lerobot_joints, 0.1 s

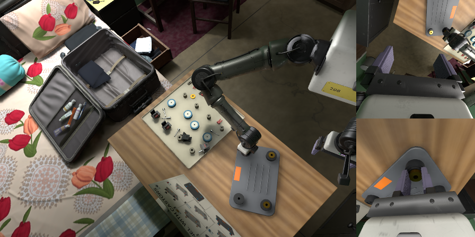R joints 59 61 -105 122 51 -64 -3, 324 -284 51, 0 0 -100, -96 26 0, 27. L joints 106 16 -83 114 109 -94 100, 368 -18 465, 0 0 -100, 0 -100 0, 94. Torso joints 462. Base. Camera 753 -222 1299, -31 -33 -89, -48 87 -15
{"right_j1.pos": 58.6, "right_j2.pos": 60.8, "right_j3.pos": -105.5, "right_j4.pos": 121.5, "right_j5.pos": 51.2, "right_j6.pos": -64.4, "right_j7.pos": -2.6, "right_grip.pos": 29, "left_j1.pos": 106.2, "left_j2.pos": 15.9, "left_j3.pos": -83.0, "left_j4.pos": 113.8, "left_j5.pos": 108.9, "left_j6.pos": -93.9, "left_j7.pos": 99.5, "left_grip.pos": 100, "t1.pos": 461.5, "forward.pos": 0.0, "left.pos": 0.0, "turn_left.pos": 0.0}

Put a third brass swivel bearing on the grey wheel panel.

{"right_j1.pos": 58.5, "right_j2.pos": 60.6, "right_j3.pos": -105.4, "right_j4.pos": 121.3, "right_j5.pos": 51.1, "right_j6.pos": -64.4, "right_j7.pos": -2.6, "right_grip.pos": 22, "left_j1.pos": 106.2, "left_j2.pos": 15.9, "left_j3.pos": -83.0, "left_j4.pos": 113.8, "left_j5.pos": 108.9, "left_j6.pos": -93.9, "left_j7.pos": 99.5, "left_grip.pos": 100, "t1.pos": 461.5, "forward.pos": 0.0, "left.pos": 0.1, "turn_left.pos": 0.0}
